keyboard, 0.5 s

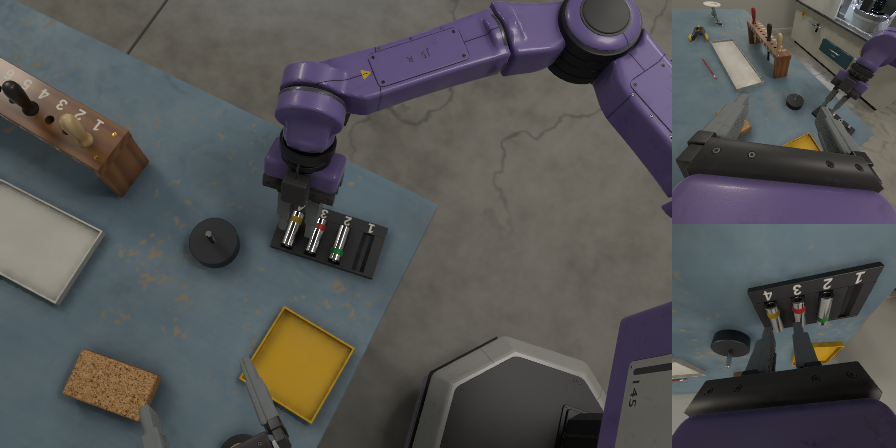R -50 797 261, -12 91 -40, 95 -1 -31, 27. L -131 618 20, -41 40 82, 90 2 44, 94. Camera 1700, 0 95 31, 100 0 0

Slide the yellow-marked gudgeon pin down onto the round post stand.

R> a4 w1
